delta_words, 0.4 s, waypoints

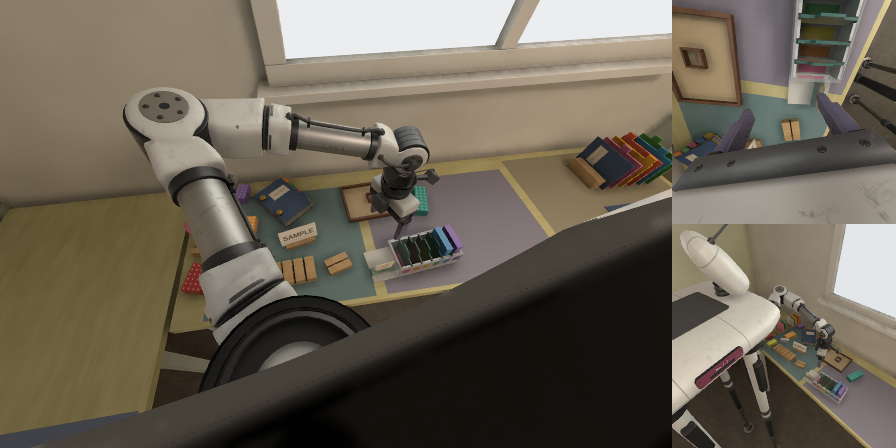R 128 514 353, 0 100 -1, 51 -1 -86, 88. Base. Head -20 56. Camera 648, 0 83 56, 100 0 0

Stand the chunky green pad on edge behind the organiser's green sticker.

R left 147 up 2 away 18 ccw 20 open 1 B500500500
